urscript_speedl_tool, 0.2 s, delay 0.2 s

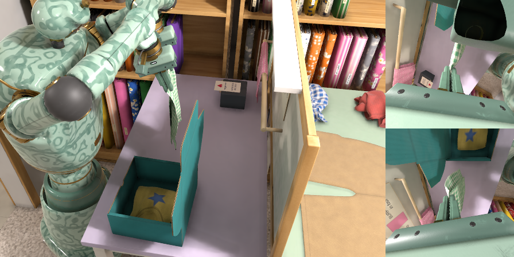R -72 578 838, 32 95 7, -95 32 -1, 3. L -76 574 941, 32 94 -7, -95 32 -2, 4. Base. Camera 944, 0 66 75, 100 0 0

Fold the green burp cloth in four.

speedl(in_tool([-0.096, -0.066, 0.048, -0.03, -0.06, -0.15]), a=5) # right
rq_move(242) # right
speedl(in_tool([-0.103, -0.045, 0.036, 0.00, -0.02, -0.14]), a=5) # left
rq_move(252) # left
set_base([0.000, 0.000, 0.00])
